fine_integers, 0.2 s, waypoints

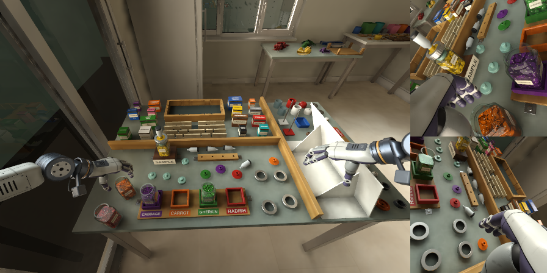R 400 -400 243, 0 0 -100, 71 71 0, 96, tips 15 -12 123, 21 106 124, 4 106 125, -13 107 122, -28 104 102. L 464 318 115, 0 1 -100, -66 75 0, 72, tips 15 -3 125, 21 -90 125, 4 -90 125, -13 -91 122, -27 -90 109. Base. Camera 130 -3 698, 70 -3 -72, -4 -100 0
39993,-39989,24338,-11990,-29013,7,9600,1501,-1207,12306,2110,10567,12423,396,10635,12531,-1254,10672,12161,-2814,10440,10221,46359,31816,11542,-11125,29313,52,7192,1519,-346,12477,2127,-9036,12545,379,-9039,12527,-1253,-9077,12177,-2701,-9014,10884,0,0,0

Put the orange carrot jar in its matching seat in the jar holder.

40024,-39978,24333,-11990,-29011,9,9600,1492,-1201,12307,2112,10562,12425,393,10631,12533,-1256,10666,12164,-2814,10435,10224,46354,31805,8268,-11130,29305,55,6055,1519,-1045,12477,2127,-8136,12545,379,-8139,12527,-1253,-8177,12177,-2701,-8214,10884,0,10,-4
